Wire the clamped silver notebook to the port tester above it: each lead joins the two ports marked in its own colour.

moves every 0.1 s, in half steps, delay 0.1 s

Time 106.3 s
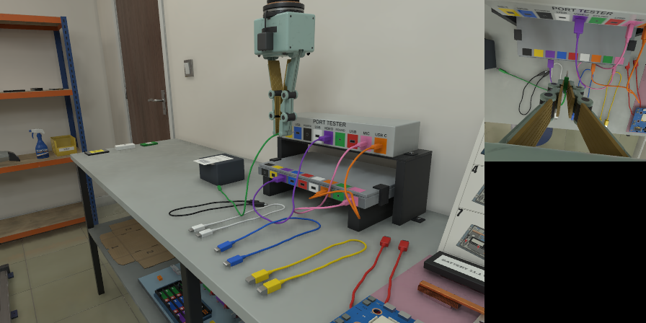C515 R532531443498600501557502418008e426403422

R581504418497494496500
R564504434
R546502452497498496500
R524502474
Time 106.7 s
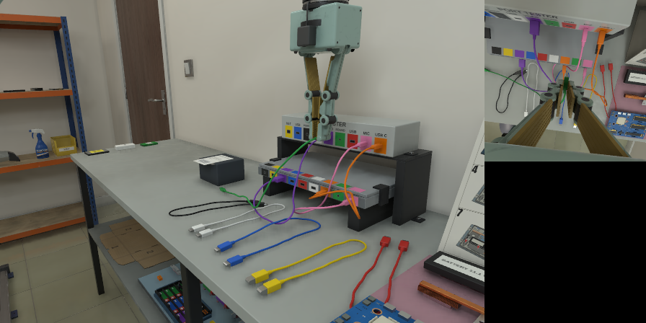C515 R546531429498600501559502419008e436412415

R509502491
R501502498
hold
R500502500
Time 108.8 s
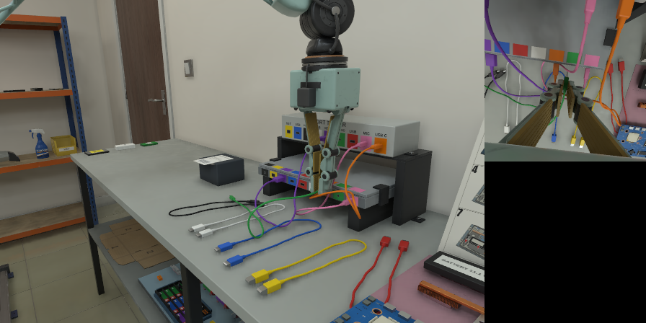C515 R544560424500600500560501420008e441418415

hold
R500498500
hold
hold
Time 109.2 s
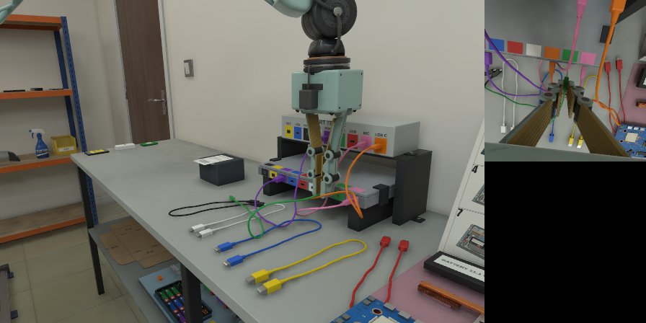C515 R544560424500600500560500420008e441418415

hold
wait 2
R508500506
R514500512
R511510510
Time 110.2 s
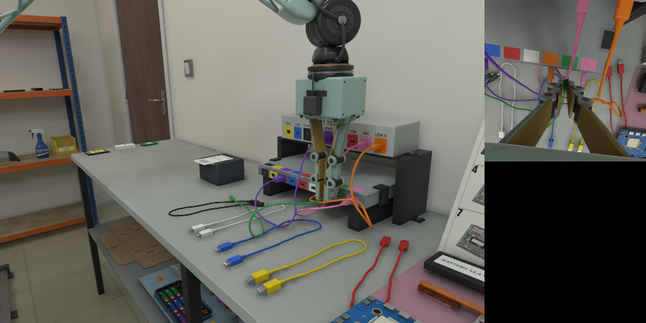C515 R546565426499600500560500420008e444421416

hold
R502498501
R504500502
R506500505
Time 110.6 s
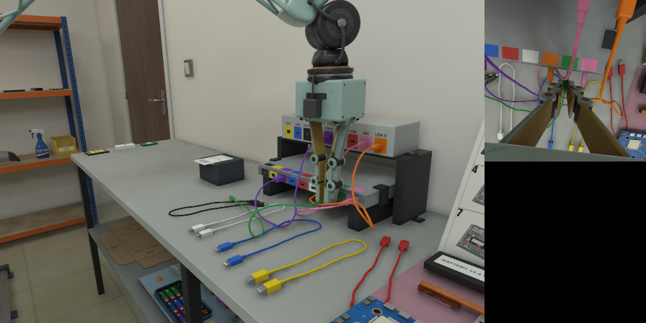C515 R546565426500600500560500420008e444422416

R508500506
R506500505
hold
hold
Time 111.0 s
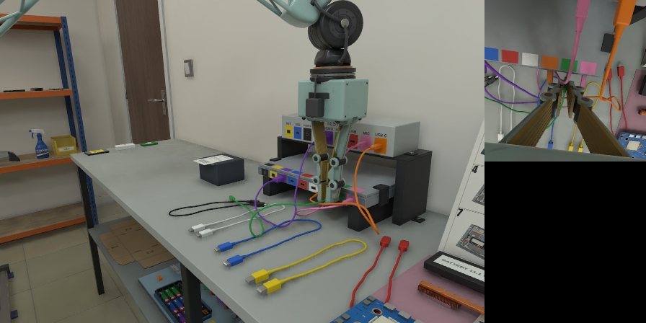C515 R547565427499600500559500420008e445423416

hold
hold
R506500505
R512500508
R513502511
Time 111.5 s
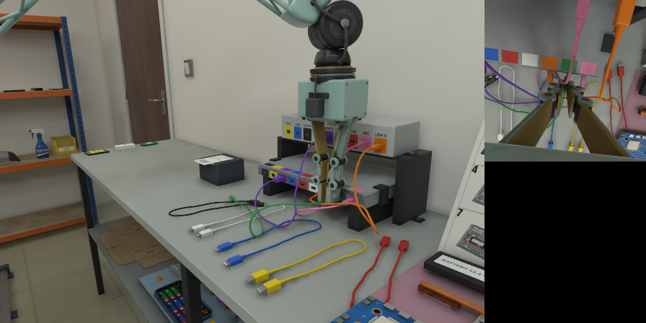C515 R548565427499600500559500420008e446424417

R513502511
R516502513
R518502513
R514502512
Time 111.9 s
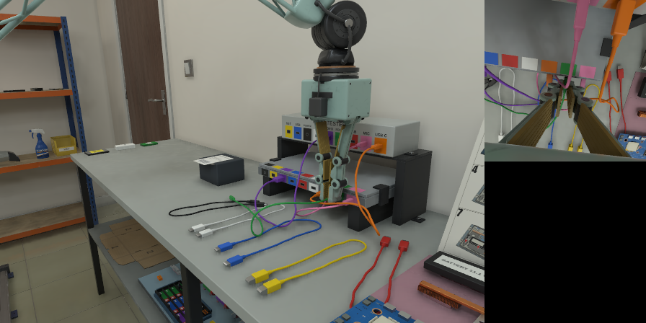C515 R549565428499600499559500420008e447425417

R512502508
R505502503
R498502499
hold
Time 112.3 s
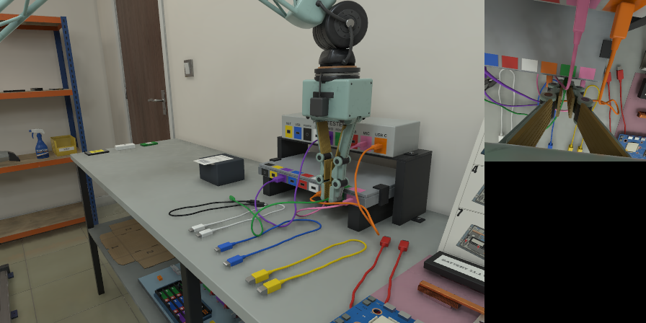C515 R549565428499600500559500420008e446424417

R497500501
hold
hold
R497500501500498500510
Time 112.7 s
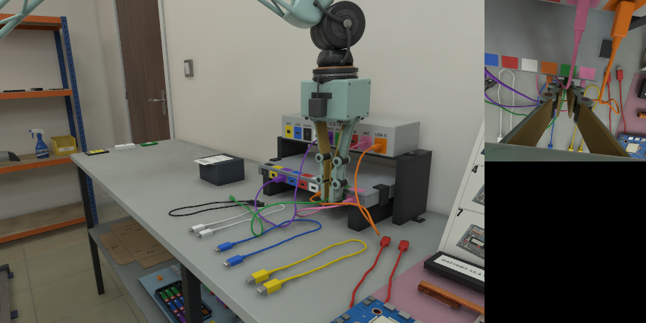C515 R549565428500600500559500419008e446424417

R497500501500500500507
hold
R498500499
hold
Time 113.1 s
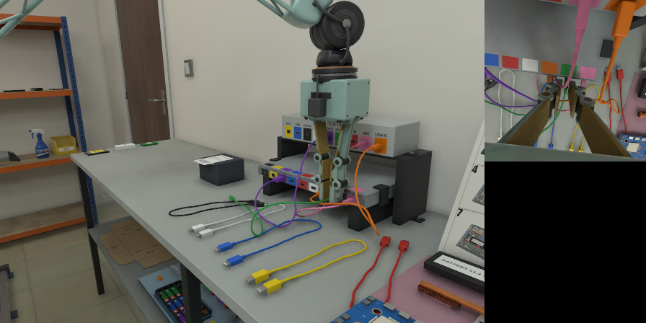C515 R549565429500600500559500419016e446424417

hold
R500486500
R498458499
R495424497
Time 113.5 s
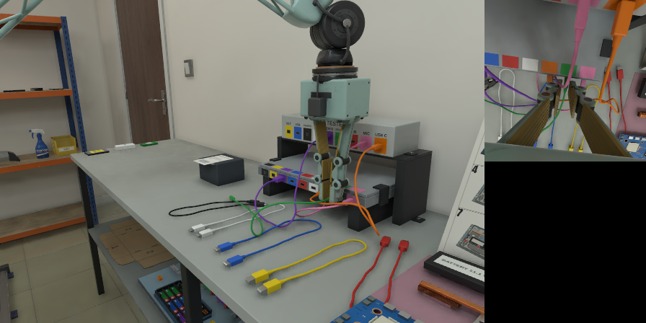C515 R549561428500600500559500419016e445422417

R494396495
R485384499500498500500
R473382509500496500500
R450408533499486502520
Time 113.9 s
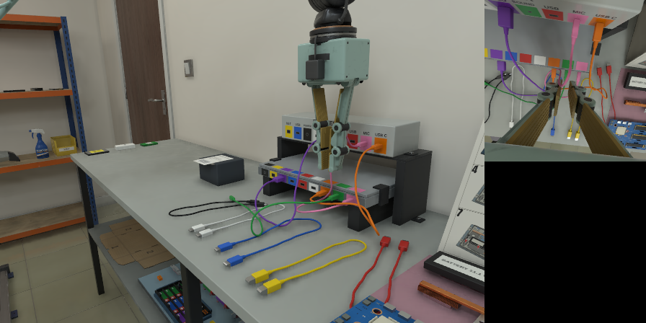C515 R545537428501600500560499420016e434411416

R425452561499470502500
R408488581499456502500
R403498586498448504500
R404502584500444504500
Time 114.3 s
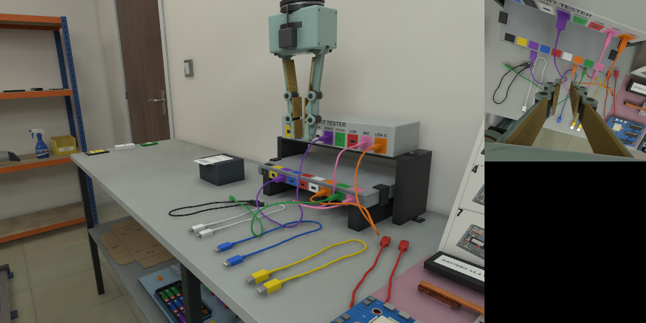C515 R527531444502600499581498442036e420398423

R403504586500440504500
R406510585501440503500
R411526581502440505500
R421554568502442505500
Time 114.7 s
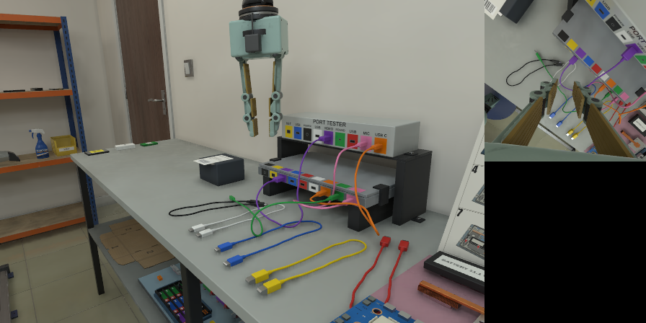C515 R506534462502600499599498484036e407391431

R437586558502444505500
R451600545503450504500
R461598534503458504500
R470578525502470501500
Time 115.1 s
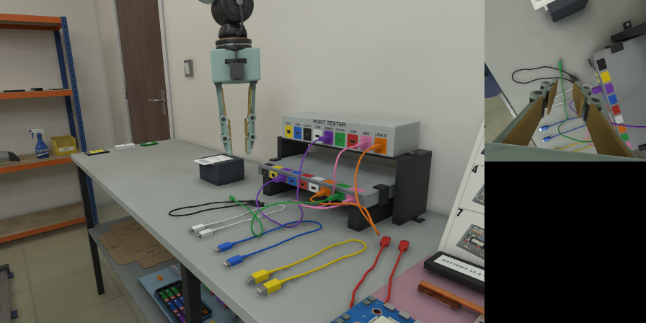C515 R495553472500600499598500522036e410394439

R481558520502482501500
R487534509
R496514503
hold
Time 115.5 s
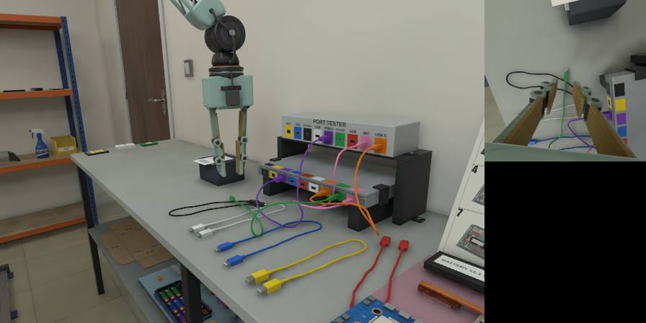C515 R492562475500600499596500530036e412397442

R500498500
hold
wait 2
R500498500
hold
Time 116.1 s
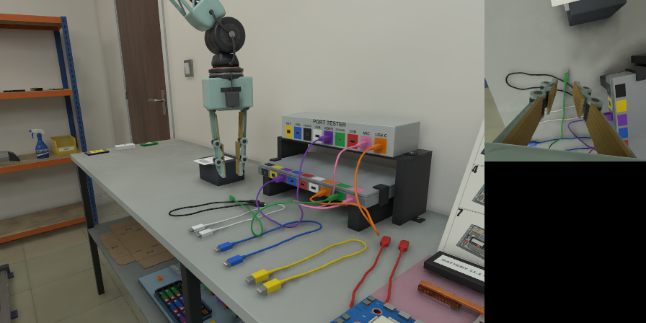C515 R492562475500600500596500529036e412397442

hold
hold
R500500500500500500464
hold
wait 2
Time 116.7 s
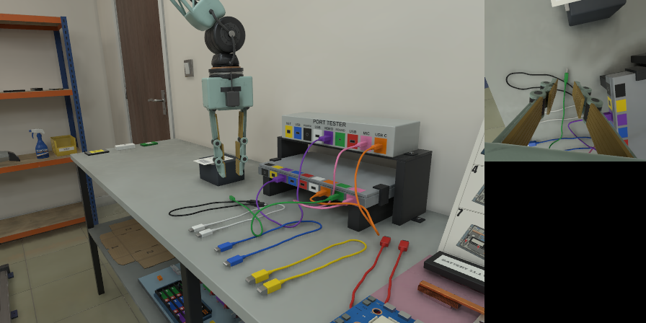C515 R492562475500600500596500529021e412397442

hold
hold
R496502498
R485516495500498500500
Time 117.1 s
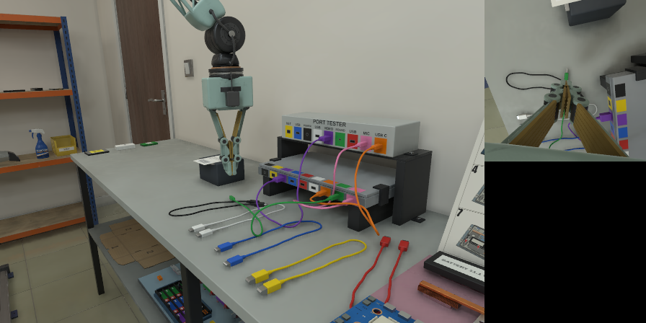C515 R492562475500600500596500529000e412397442

R474534489500496500500
R474550489
R484556492
R498554499
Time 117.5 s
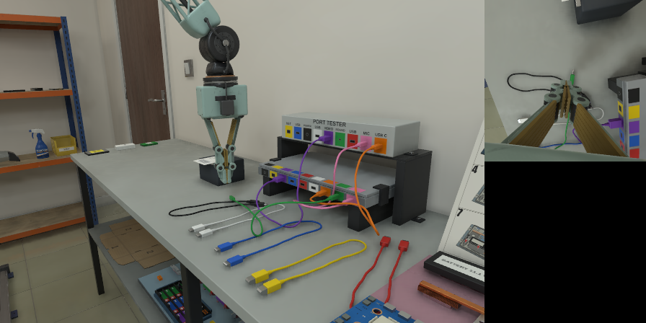C515 R487570473500600500595500531000e414399443

R510544503
R525524508
R532508512500500500518
R522500509
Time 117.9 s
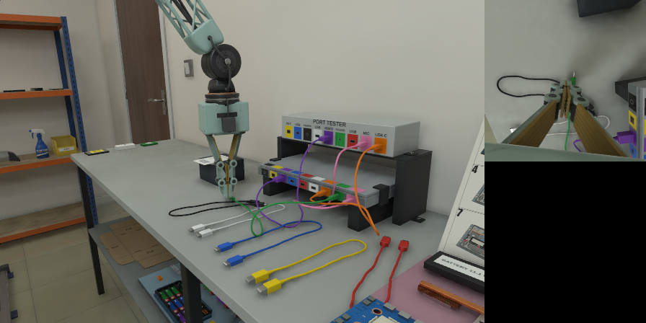C515 R490578474500600500595501531000e420404445

hold
hold
hold
hold
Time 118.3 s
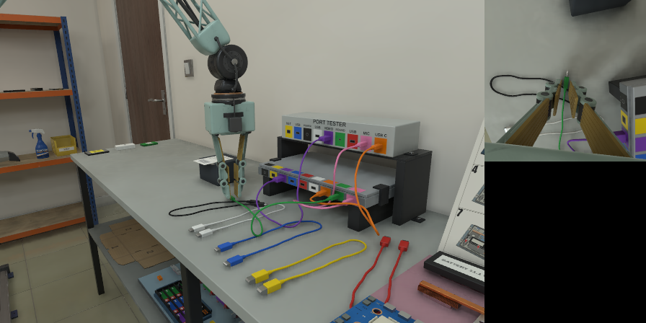C515 R492578475500600500595500531018e420404445

hold
hold
R500506500500502500500
R502512501500504500500
R502514501
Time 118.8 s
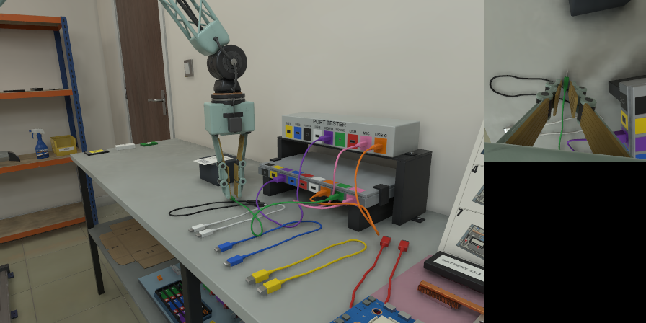C515 R492578475500600500595500530018e421405445

R500512500
R500508500
hold
hold
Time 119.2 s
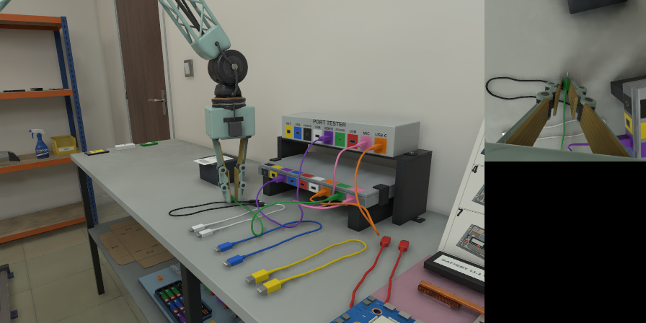C515 R492581475500600500596500529018e422406446

R500502500500500500491
R500500500500500500491
R500500500500500500491
R500500500500500500493
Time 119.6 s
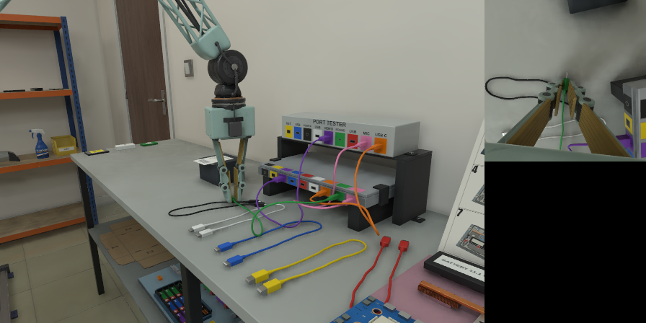C515 R492581475500600500596500529012e422406446

R500500500500500500494
R500500500500500500494
R500502500501500498495
R500500500501500498495
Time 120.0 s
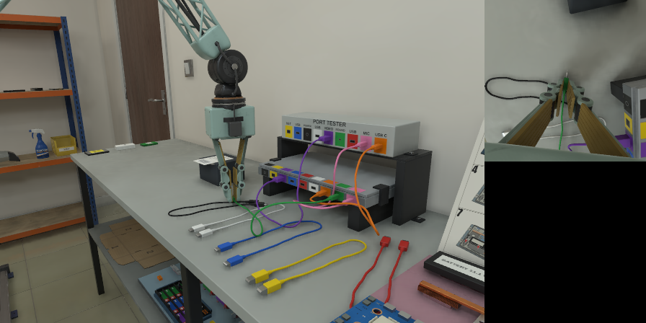C515 R492581475500600500596500529009e422406446

R500500500500500500495
hold
hold
hold
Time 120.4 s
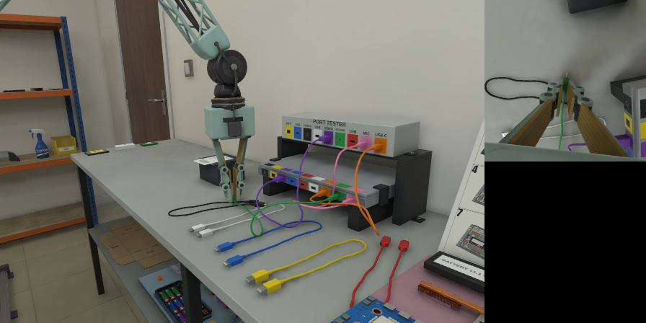C515 R492581475500600500596500529009e422406446

hold
R481484493
R466462488500502500500
R470424489500512500500
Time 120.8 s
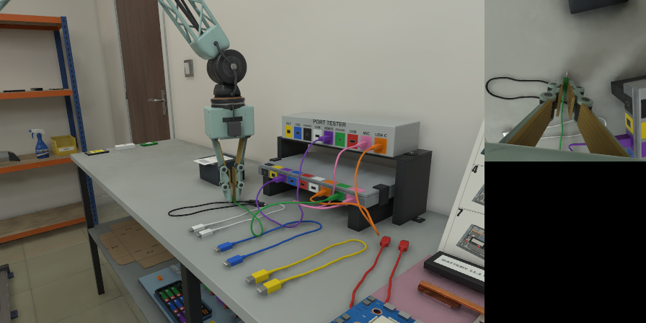C515 R489577474501600500596499529009e418402444

R488400492499524502500
R513386491498534504500
R538388487500542504500
R556394481500548504500
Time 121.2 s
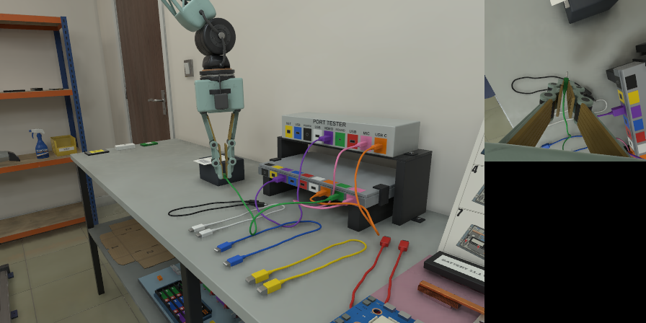C515 R491553471501600500600499505009e407392438

R570402477499552502500
R586416471500552500500
R597432468498552499500
R607458464498554499500
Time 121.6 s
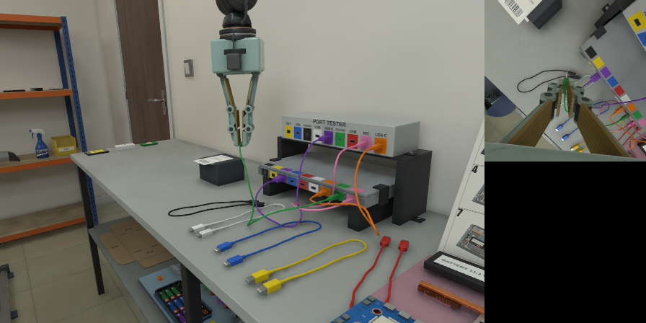C515 R508534465499600501594501466009e410393433

R615478461499554497500
R621492460499550497500
R618498461499548497500
R614506461498544495500
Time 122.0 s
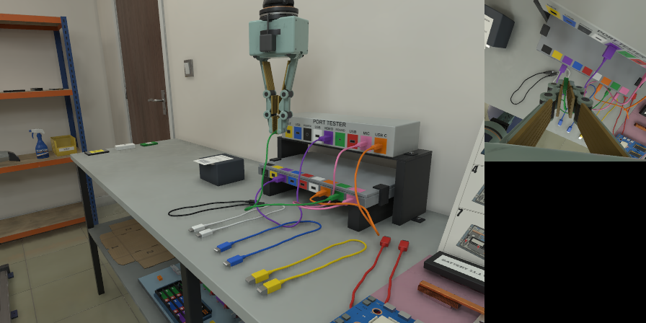C515 R530531458498600501577502437009e427406430

R603510464498536495500
R574520477498524495500
R547530492500512496500
R528526503498506495500
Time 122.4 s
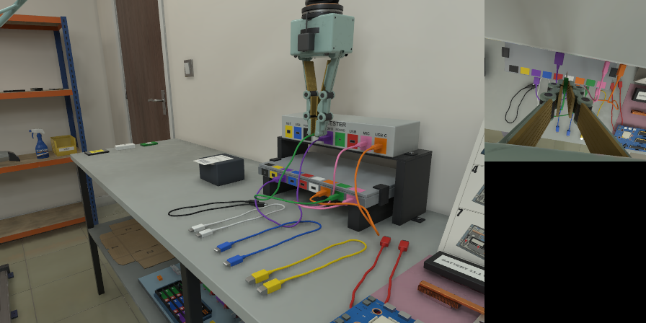C515 R548534452498600500561502421009e440418428

R521518508
R511508510
R504504504
hold
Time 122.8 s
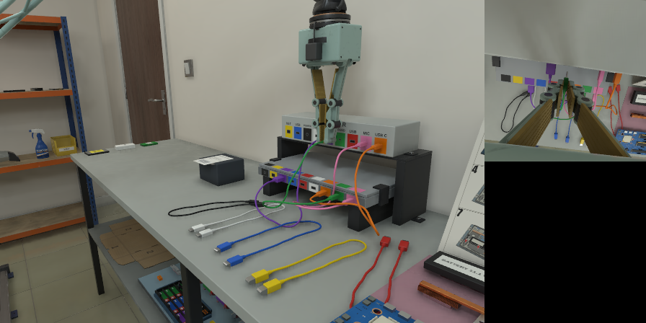C515 R552537454500600499559500420009e441420430

hold
hold
hold
R507500504
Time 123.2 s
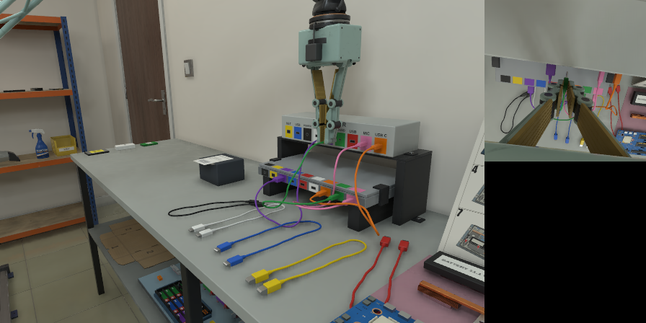C515 R552537454500600500559500420009e441420430

R514498507
R513500509
R510500507
R508500506
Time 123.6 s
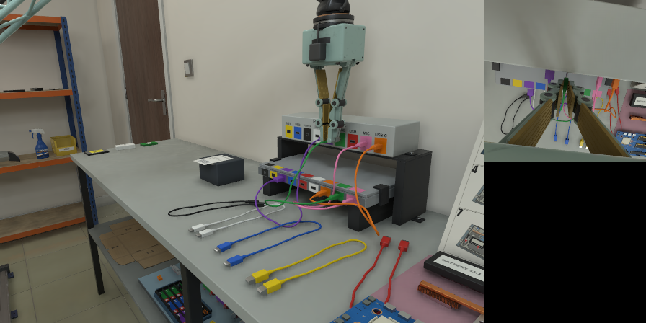C515 R555537455500600500559500420009e443423431

R508500506
R510500507
R512500508
R513500511
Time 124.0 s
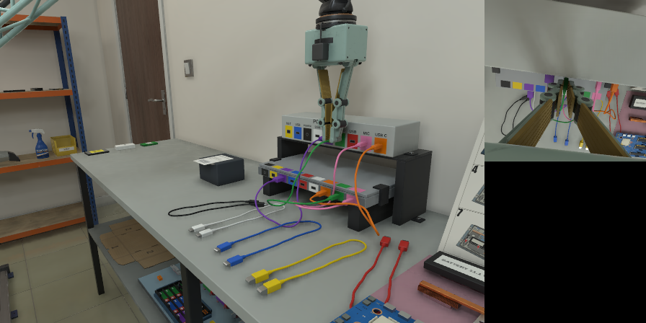C515 R557537457499600499559500420009e445426432

R513500511
R513500509
R517500511
hold
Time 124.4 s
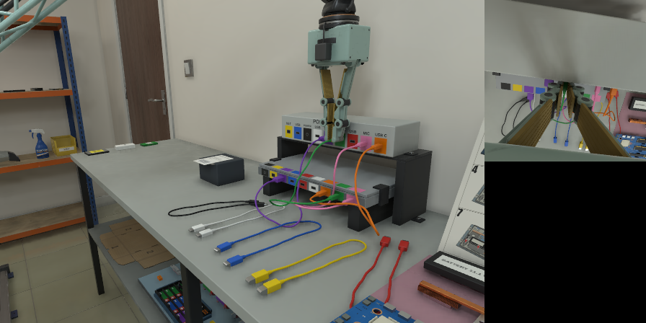C515 R558537458498600499560500420009e447428432

R510500507502500496500
R504500502
R496498498
R495498497
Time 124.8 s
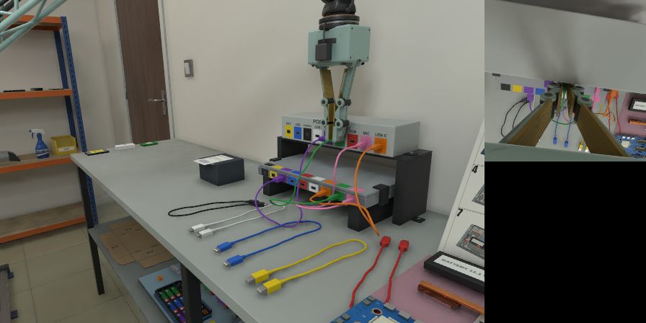C515 R558537458501600500559500420009e445426432

hold
R496498498
hold
R496498498499500502510
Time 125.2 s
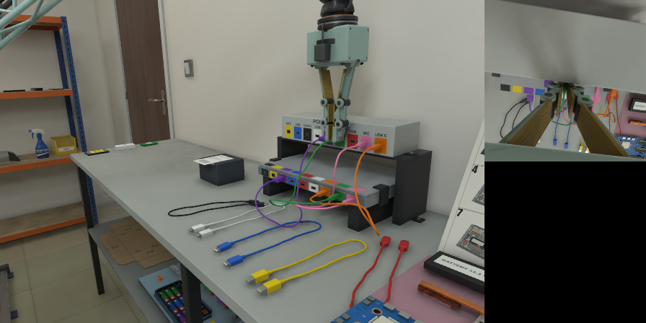C515 R558537458500600500559500420008e445426432

R496498498499500502507
hold
hold
R498496499
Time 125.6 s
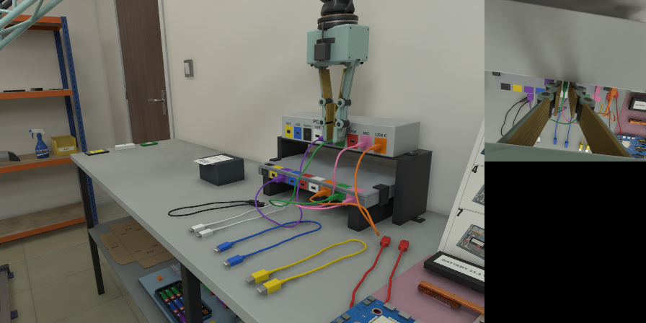C515 R558537457500600500559500420016e445426432

R492476494
R479456492500502500500
R442464496500512500500
R405488506500524500521
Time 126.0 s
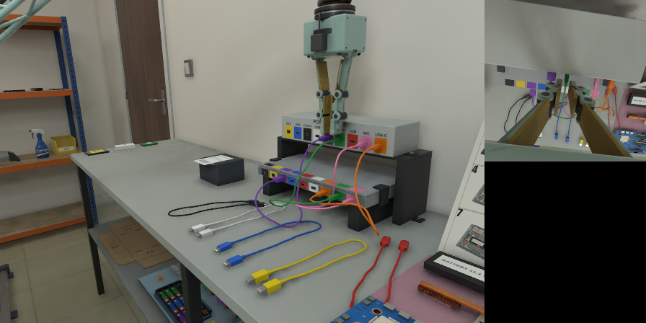C515 R549531456500600500554500416016e439419431

R384498522500538500500
R380498534500552500500
R383500538499560502500
R383506538500562504500
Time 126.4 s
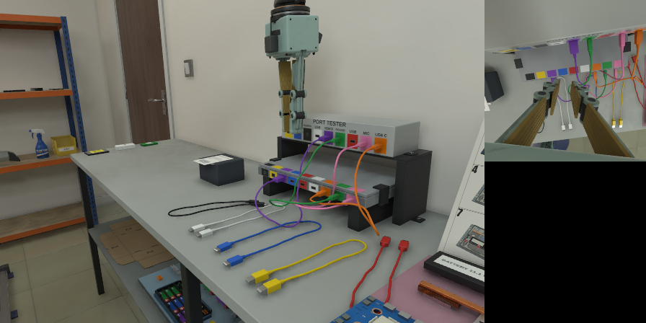C515 R523531463502600500517500401037e420400432

R395534535502562505500
R414564529502560505500
R444586519500552504500
R468588511500542504500
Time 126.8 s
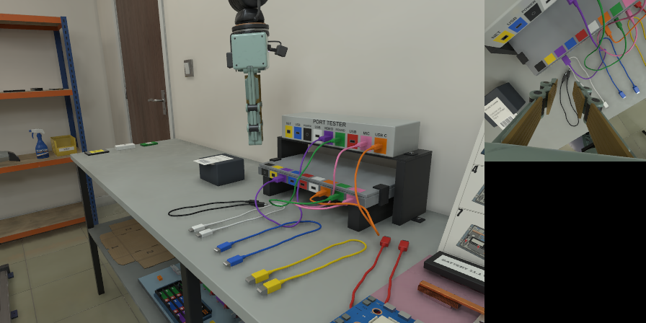C515 R506546469502600500475500403037e411395436

R486570506500524504500
R491548504501510503500
R495522502502504501500
hold
